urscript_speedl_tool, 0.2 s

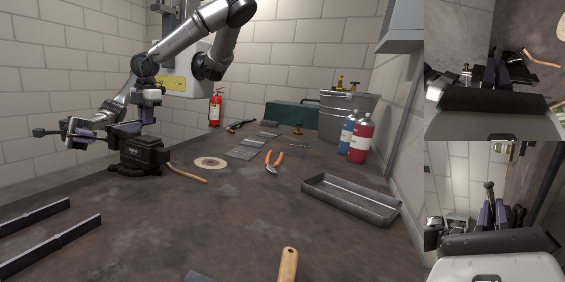R -355 201 644, 65 -10 -75, -16 95 -26, 10. L -210 161 760, 0 100 0, 87 0 -49, 6. Base. Camera 292, 2 28 96, 100 -7 0

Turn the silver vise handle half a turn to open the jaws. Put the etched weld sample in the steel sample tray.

speedl(in_tool([-0.002, -0.061, -0.002, 0.27, -0.01, -0.66]), a=5) # right
rq_move(254) # right
speedl(in_tool([0.000, 0.000, 0.000, 0.00, 0.00, 0.00]), a=5) # left
rq_move(255) # left
set_base([0.000, 0.000, 0.00])
